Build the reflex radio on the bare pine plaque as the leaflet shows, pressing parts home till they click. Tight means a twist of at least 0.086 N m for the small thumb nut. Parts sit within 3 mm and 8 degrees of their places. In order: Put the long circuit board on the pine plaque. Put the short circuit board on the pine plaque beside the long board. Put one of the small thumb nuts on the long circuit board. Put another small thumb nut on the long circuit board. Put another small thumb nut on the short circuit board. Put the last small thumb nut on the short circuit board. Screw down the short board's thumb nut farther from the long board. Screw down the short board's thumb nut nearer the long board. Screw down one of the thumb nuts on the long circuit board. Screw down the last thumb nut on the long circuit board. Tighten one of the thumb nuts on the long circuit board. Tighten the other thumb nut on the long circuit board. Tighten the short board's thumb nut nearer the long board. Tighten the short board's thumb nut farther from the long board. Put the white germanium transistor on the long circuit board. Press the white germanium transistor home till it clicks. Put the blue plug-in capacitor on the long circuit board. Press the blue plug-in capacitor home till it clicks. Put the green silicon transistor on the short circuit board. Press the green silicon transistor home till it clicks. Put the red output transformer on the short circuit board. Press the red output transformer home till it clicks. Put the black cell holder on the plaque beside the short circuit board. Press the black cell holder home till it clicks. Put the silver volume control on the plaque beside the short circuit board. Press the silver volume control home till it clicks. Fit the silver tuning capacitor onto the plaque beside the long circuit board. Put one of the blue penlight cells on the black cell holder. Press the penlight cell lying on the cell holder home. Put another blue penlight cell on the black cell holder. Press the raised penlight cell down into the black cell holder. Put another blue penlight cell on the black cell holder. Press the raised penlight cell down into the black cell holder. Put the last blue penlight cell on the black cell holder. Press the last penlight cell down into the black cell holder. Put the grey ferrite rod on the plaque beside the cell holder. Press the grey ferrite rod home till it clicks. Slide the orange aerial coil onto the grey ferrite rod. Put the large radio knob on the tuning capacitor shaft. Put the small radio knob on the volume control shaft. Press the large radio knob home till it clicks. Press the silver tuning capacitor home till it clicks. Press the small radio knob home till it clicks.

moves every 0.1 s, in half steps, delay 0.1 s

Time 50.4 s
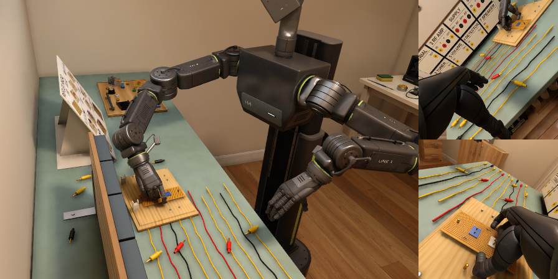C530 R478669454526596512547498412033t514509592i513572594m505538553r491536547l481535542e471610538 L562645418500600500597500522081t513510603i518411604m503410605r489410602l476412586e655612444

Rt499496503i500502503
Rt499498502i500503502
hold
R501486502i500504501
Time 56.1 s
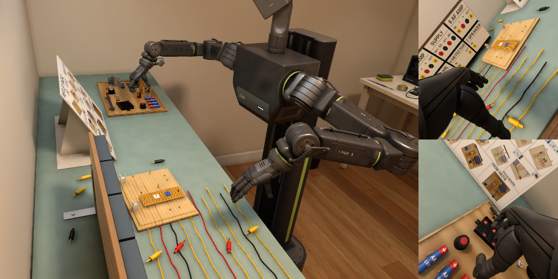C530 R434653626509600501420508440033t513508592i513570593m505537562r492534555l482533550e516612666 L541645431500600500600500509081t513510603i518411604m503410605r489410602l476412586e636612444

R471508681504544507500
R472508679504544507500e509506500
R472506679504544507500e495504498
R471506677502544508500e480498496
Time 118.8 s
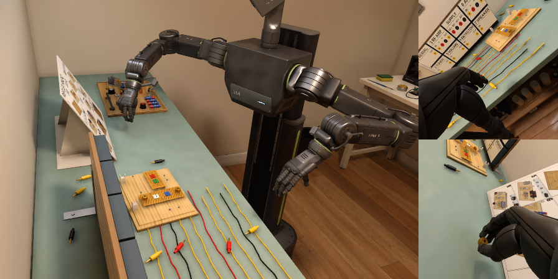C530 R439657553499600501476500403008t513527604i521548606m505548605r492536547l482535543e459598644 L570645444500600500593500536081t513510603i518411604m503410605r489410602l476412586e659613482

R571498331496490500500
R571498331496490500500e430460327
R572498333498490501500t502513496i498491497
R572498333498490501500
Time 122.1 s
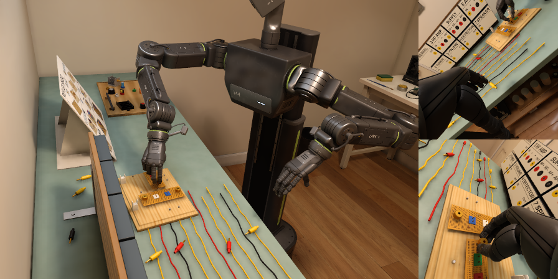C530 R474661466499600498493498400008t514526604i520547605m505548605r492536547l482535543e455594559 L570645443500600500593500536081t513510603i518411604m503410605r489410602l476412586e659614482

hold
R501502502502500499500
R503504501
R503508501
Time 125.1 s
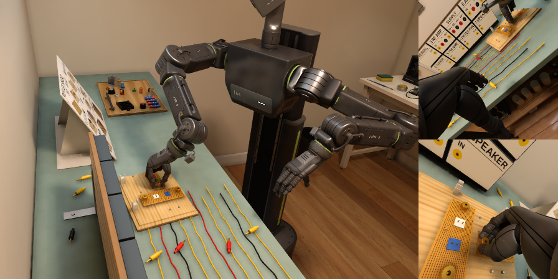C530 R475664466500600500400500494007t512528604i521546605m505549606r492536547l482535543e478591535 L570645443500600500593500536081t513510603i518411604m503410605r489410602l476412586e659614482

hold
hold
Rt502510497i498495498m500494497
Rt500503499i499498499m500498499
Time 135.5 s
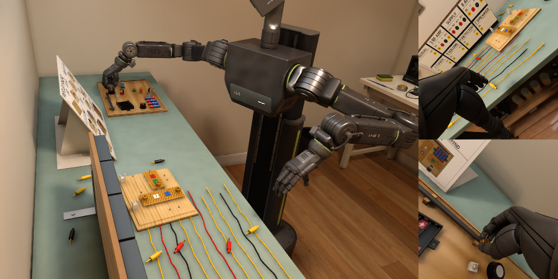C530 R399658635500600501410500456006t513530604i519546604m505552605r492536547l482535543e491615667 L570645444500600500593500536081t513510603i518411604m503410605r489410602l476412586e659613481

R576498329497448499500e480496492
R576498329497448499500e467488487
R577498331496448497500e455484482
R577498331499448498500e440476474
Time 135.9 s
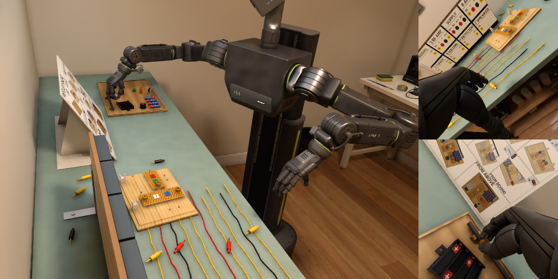C530 R411657608499600501425500433006t513530604i520545605m505552605r492536547l482535542e489615666 L570645444500600500593500536081t513510603i518411604m503410605r489410602l476412586e659613482

R579498330499450498500e426466463
R577498331499450498500
R577498331499448498500
R577498331497448499500
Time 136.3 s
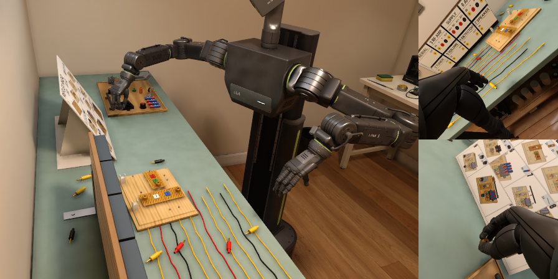C530 R423657582500600501446501416006t513530604i520545605m505552605r492536547l482535542e479610661 L570645444500600500593500536081t513510603i518411604m503410605r489410602l476412586e659613482

R579500330497448499500
R579500330497450499500
R579500330499450498500
R579498330499448498500
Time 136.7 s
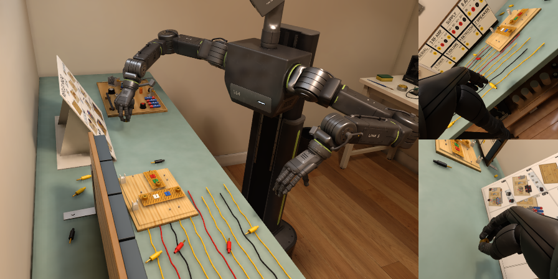C530 R436657552500600501474501403006t513530604i520545605m505552605r492536547l482535542e458597642 L570645444500600500593500536081t513510603i518411604m503410605r489410602l476412586e659613482

R579498330497448499500t499512496i499497499
R579498330497448499500
R579498330497450499500
R579498330497450499500
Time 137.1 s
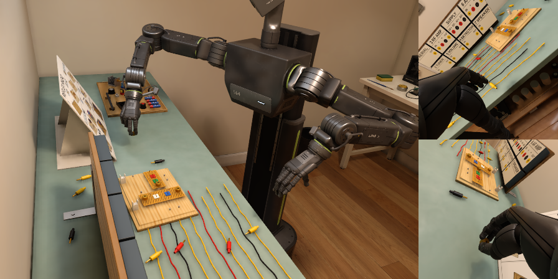C530 R447657526500600501502501400006t512530604i520545605m505552605r492536547l482535542e447590616 L570645443500600500593500536081t513510603i518411604m503410605r489410602l476412586e659613482

R579498330497450499500
R578498332497450499500
R575502340497452499500
R563514366497460499500e521534356
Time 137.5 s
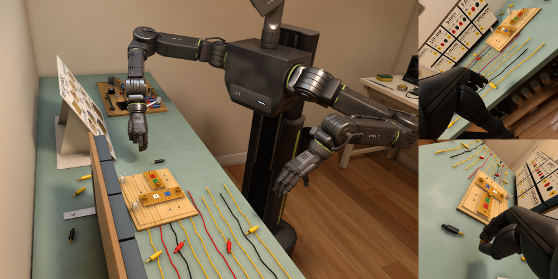C530 R458657503500600502525501403006t512530604i520545605m505552605r492536547l482535542e445590595 L570645443500600500593500536081t513510603i518411604m503410605r489410602l476412586e659613482

R550526397497470499500e523536388
R530524438497482499500e517528431
R516514470497490499500e511516463
R506506490m500489495e505506487
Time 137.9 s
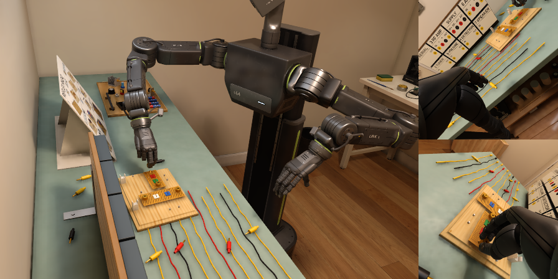C530 R467660484501600501543501410006t512530604i520545605m505552605r492536547l482535542e448596574 L570645443500600500593500536081t513510603i518411604m503410605r489410602l476412586e659613482

Rt499508498i500499500m500491496e502504495
hold
Rm500492496
Rt499509497
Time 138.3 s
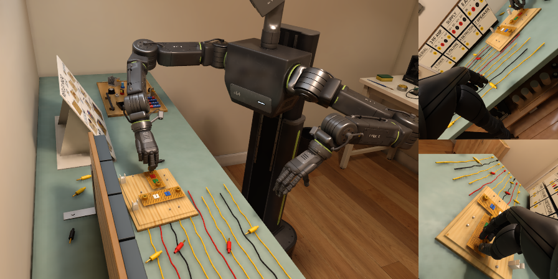C530 R467661483501600501545500410007t512529604i520545605m505552605r492536547l482535542e448596574 L570645443500600500593500536081t513510603i518411604m503410605r489410602l476412586e659614482

hold
R500498504
R498498505
hold
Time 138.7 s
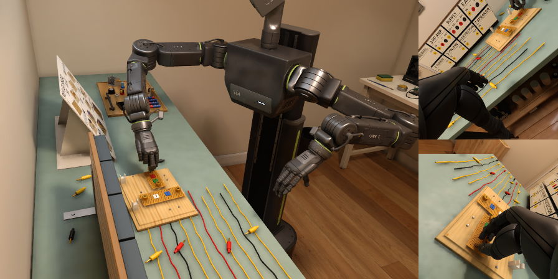C530 R467661483501600501545500410007t511529604i520545605m505551605r492536547l482535542e448596574 L570645443500600500593500536081t513510603i518411604m503410605r489410602l476412586e659614482

hold
hold
R499496507
R499494507499500498500
R499498507
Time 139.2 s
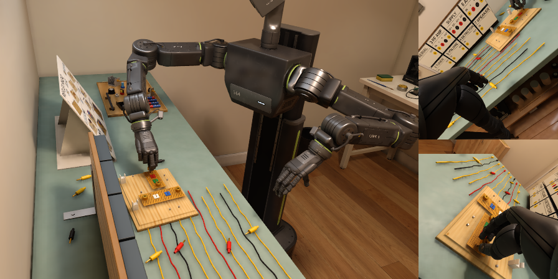C530 R467661483501600501545500410007t511529604i520545605m505551605r492536547l482535542e448596574 L570645443500600500593500536081t513510603i518411604m503410605r489410602l476412586e659614482

R498504505
R500506504
hold
Rt501510497i500500499
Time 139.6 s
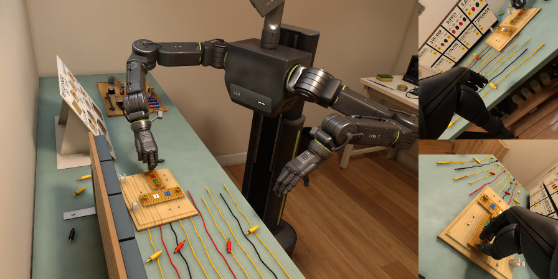C530 R467661484502600500544500410007t511529604i520545605m505551605r492536547l482535542e448597575 L570645443500600500593500536081t513510603i518411604m503410605r489410602l476412586e659614482

hold
hold
R501502502
R501506502
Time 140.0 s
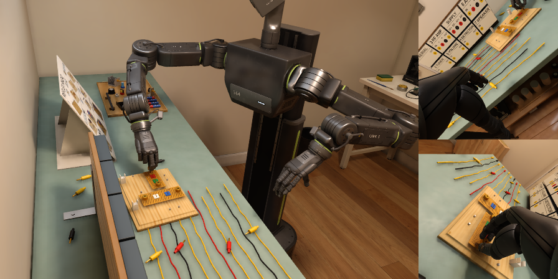C530 R467661484502600500545500410007t512529604i520546604m505551605r492536547l482535542e448597575 L570645443500600500593500536081t513510603i518411604m503410605r489410602l476412586e659614482

R501508502
R501510502
R501512502
R501512502
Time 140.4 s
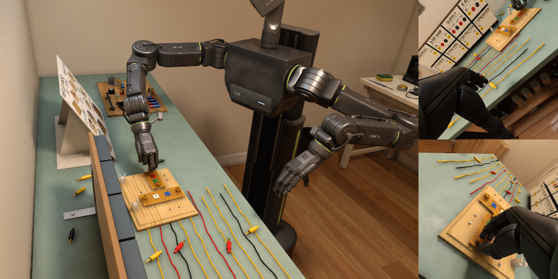C530 R467663484502600500545500410007t512529604i520546604m505551605r492536547l482535542e448598574 L570645443500600500593500536081t513510603i518411604m503410605r489410602l476412586e659614482

hold
hold
Rt499511496m499492497
Rt499513495i499498500m499491496
Rt500514495
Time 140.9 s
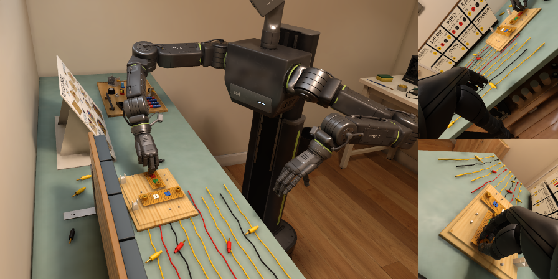C530 R467664484502600500545500410007t512529604i520546604m505551605r492536547l482535542e448599574 L570645443500600500593500536081t513510603i518411604m503410605r489410602l476412586e659614482

hold
R501502502500506500500
R498502501501532502500
R499502503501562502500
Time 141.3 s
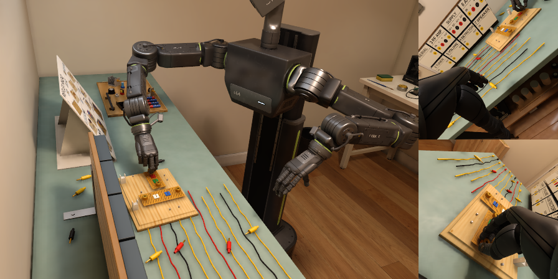C530 R467664484502600501541500409006t512529604i519545605m504551604r492536547l482535542e448598574 L570645443500600500593500536081t513510603i518411604m503410605r489410602l476412586e659614482

R502502504503586501500e505440493
R502502504500604500500e502478499
R502502504497616499500
R500500500496602500500t499511496i500497499
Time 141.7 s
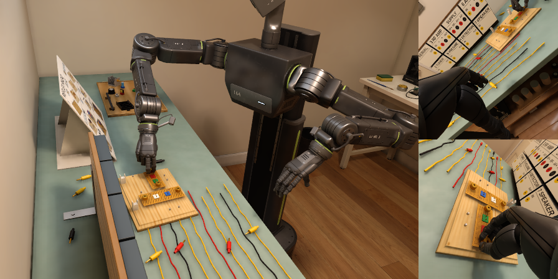C530 R467664484501600503500503400005t512532604i520546605m504553605r492536547l482535542e449591574 L571645443500600500593500536081t513510603i518411604m503410605r489410602l476412586e659614482

R498496501494568501500
hold
Rt499509497i499498499m500486494
Rt498505498i500501500m500488495
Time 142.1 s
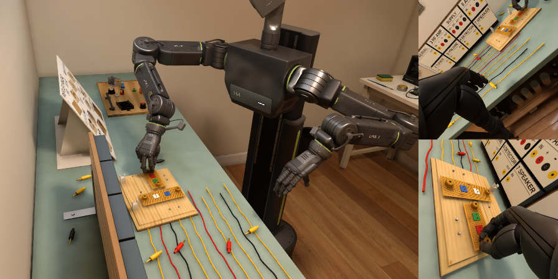C530 R467664484502600500464500407005t512531604i520545605m504553605r492536547l482535542e449594573 L570645443500600500593500536081t513510603i518411604m503410605r489410602l476412586e659614482

Rt498506498
Rm500490496
Rt499504499i500499500m500495498
Rt500501500i500499500m500501500
Rt500499500i500501500
Rt500498500i500502500m500501500
R501500502t500498500i500503500m500502500
Rt500497500i500504500m500503500
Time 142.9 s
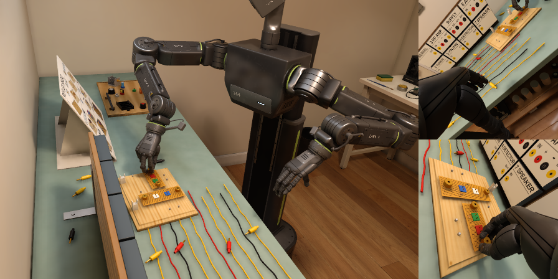C530 R467664484501600500463500407010t512529604i520548605m504555605r492536547l482535542e449594573 L570645443500600500593500536081t513510603i518411604m503410605r489410602l476412586e659614482

Rt500497500i500504500m500503500
Rt500497500i500504500m500501500r500499501l500499501
Rt501497500i500504500m501499500r500497503l501498502
Ri500504500m501498499
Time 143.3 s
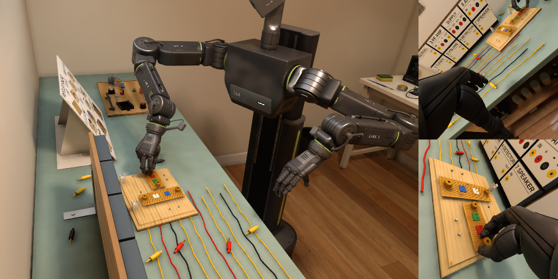C530 R467664484501600500463500407016t512526604i520551605m504558605r492535547l482535543e449594573 L570645443500600500593500536081t513510603i518411604m503410605r489410602l476412586e659614482

R499486503i500504501m500498500r500500502l501499502
R499468503i500504501m500499500r500500501l500500501
R499462503i500504501m500499500r500501501l500500501
R501470502i500501500r500500502l500500502
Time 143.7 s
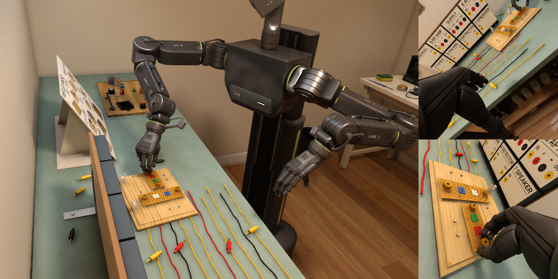C530 R467661484502600500463500407019t513524604i520555605m505556605r492534550l482533545e449593573 L570645443500600500593500536081t513510603i518411604m503410605r489410602l476412586e659614482

R501484502t500499500l500500503
Rr500500502
Rr500500502l500500503
hold
Rr500500503l500500502
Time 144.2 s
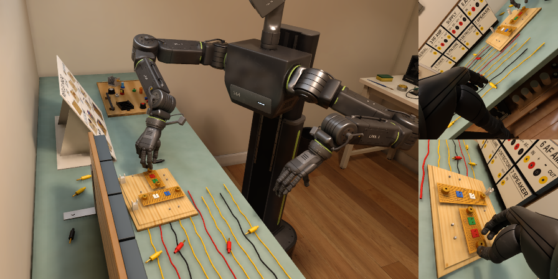C530 R467659484502600500463500407019t512523604i520556605m505555605r492534553l482533549e449592573 L570645443500600500593500536081t513510603i518411604m503410605r489410602l476412586e659614482

R501494502502492504500t500504500i500496500m500495500
R501486502507476510500
R502484499512456516500i500495500
R502486499518440522500t500503500i500495500m500496500
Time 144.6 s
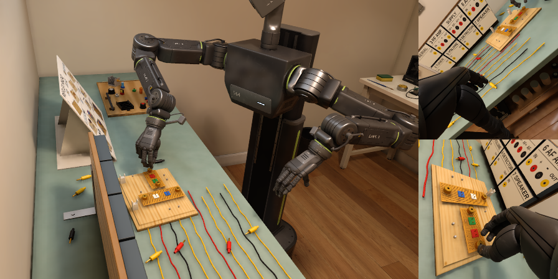C530 R467658484499600502469501405013t513526604i520553605m505551605r492534555l482533550e449591573 L570645443500600500593500536081t513510603i518411604m503410605r489410602l476412586e659614482

R502490499521428525500t500503500i500496500e513468476
R502494499522422527500e514470473
R504498498524418526500t500499500
R502498499523416524500t501513496i498493498m500493497r500500499l500500499
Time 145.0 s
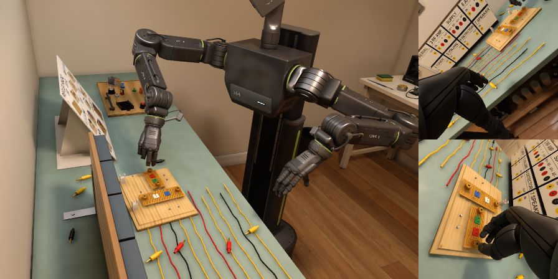C530 R467657484483598509506511401006t513529604i520548605m505548605r492534555l482533550e451586570 L570645443500600500593500536081t513510603i518411604m503410605r489410602l476412586e659614482

R503500501522416523500t500501500i500499500m500499500r499500500l501500500
R503500501522414523500t501510497i499495498m500495498r500500499l501500499
R504500503520414522500t503520490i498489495m499490495r500500498l500500498
R504500503520414519500t500497502i500503501m500503501r500500501l500500501
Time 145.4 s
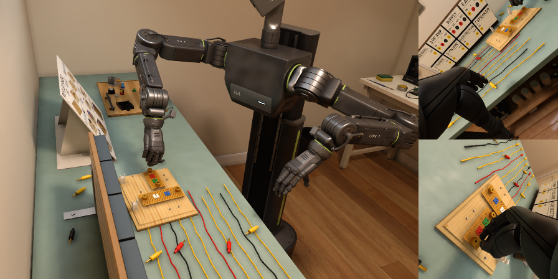C530 R467657483466593510547526415000t513536602i519544604m505544604r492534555l482533549e452586567 L570645443500600500593500536081t513510603i518411604m503410605r489410602l476412586e659613482

R502500504520414517500r500500501l500500501e510516475
R502500504520412517500
R500500504519412515500
R500500504518412514500e514514469
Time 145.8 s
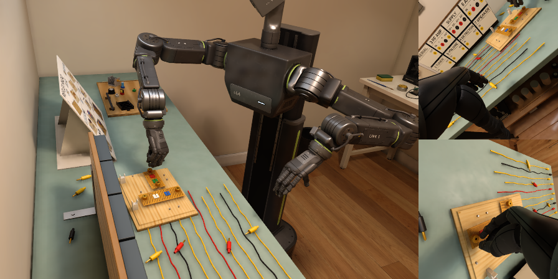C530 R466657483453588499578541453003t513532605i519548605m505548605r492534555l482533550e454589562 L570645443500600500593500536081t513510603i518411604m503410605r489410602l476412586e659613482

R500500504519412511500
R497500504519412511500
R497500504518412509500
R497500504517412507500e521494470
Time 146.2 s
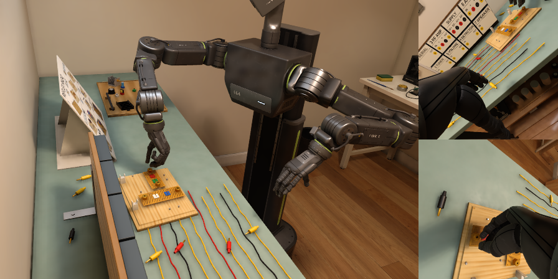C530 R466657483451586487587548493004t513532605i519548605m505548605r492534555l482533550e456590559 L570645443500600500593500536081t513510603i518411604m503410605r489410602l476412586e659613482

R497500504516412505500e526474467
R497498504515412504500e530464465
R495500504515412504500e530470465
R495502504514412502500
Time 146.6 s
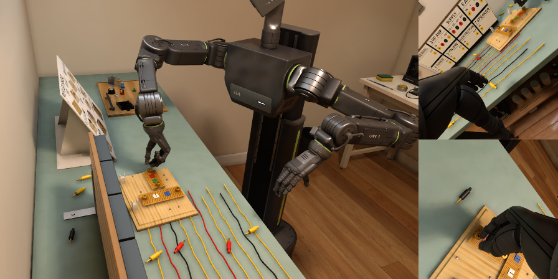C530 R466657483459587472578549538004t513532605i519548605m505548605r492534555l482533550e459588554 L570645443500600500593500536081t513510603i518411604m503410605r489410602l476412586e659613482

R495506503512420501500
R495514504511434499500e516504479
R497514504506454499500
hold
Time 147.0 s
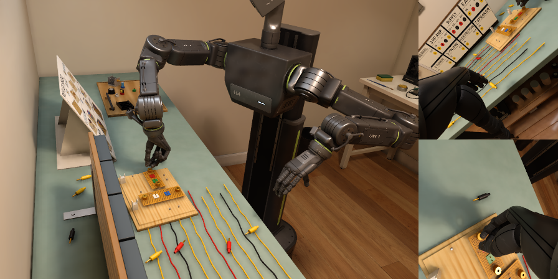C530 R466659483473589463553546571004t513532605i519548605m505548605r492534555l482533550e462587550 L570645443500600500593500536081t513510603i518411604m503410605r489410602l476412586e659613482

R499504503
R501500502500496500500
R501500502
hold
